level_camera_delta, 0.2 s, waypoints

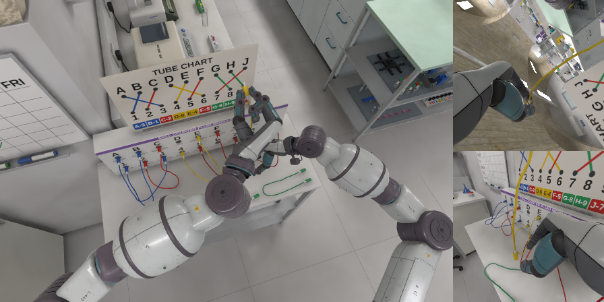R 87 921 386, -40 84 -36, -76 -9 65, 17, tips 21 32 153, 23 84 155, 9 55 92. L 52 519 404, -29 -16 94, -96 5 -29, 0, tips 21 -43 153, 24 -72 155, 9 -56 78. Base. Camera 2002, 0 90 44, 100 0 0

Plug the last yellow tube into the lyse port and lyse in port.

R498500498499500494501t500500500i500499500m500500500 L500500500500500500501t502488496i503513495m500500500 B500500500
